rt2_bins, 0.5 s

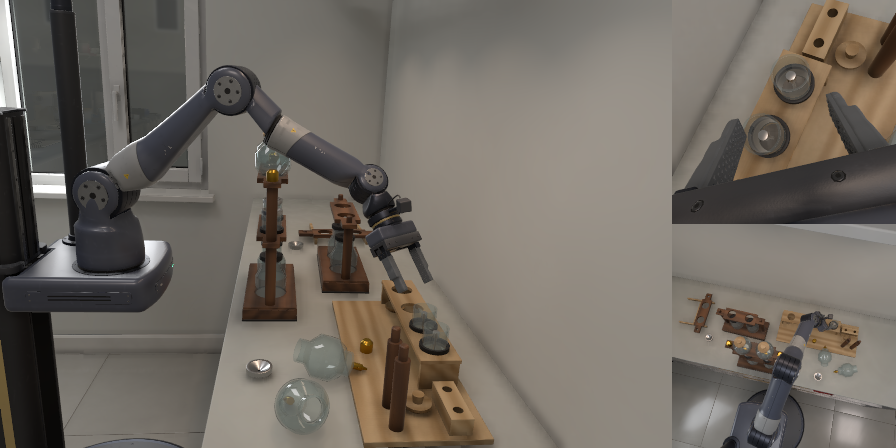R 712 -214 1009, 39 -50 -77, -78 -62 1, 74. Base. Camera 438 -1151 1399, 11 95 -28, 99 -10 5

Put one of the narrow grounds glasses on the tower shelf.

0 132 116 112 128 128 128 83 128 128 128
